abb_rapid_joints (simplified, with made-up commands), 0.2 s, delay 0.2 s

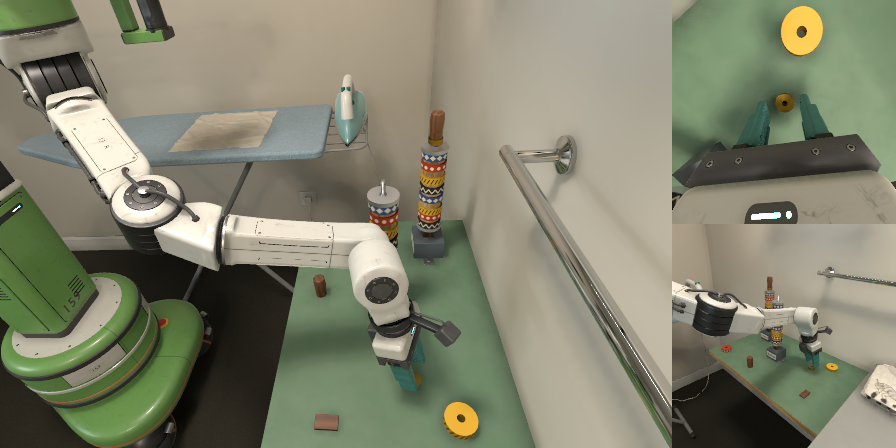R joints 52 70 -92 57 67 -64 -151, 959 -328 47, 24 -8 -97, -34 -94 0, 43. Torso joints 387. Base. Camera 904 -669 640, -11 78 -62, 99 7 -9
MoveAbsJ [52.1,69.7,-92.2,57.2,66.5,-64.1,-150.5], v10, fine, tool0;
g_MoveTo 43.3;
Set_torso [386.8];
Set_base [0.0,0.0,0.0];

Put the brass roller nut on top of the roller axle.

MoveAbsJ [50.4,68.3,-92.2,53.5,66.5,-62.0,-152.1], v100, fine, tool0;
Set_base [0.1,0.0,0.0];
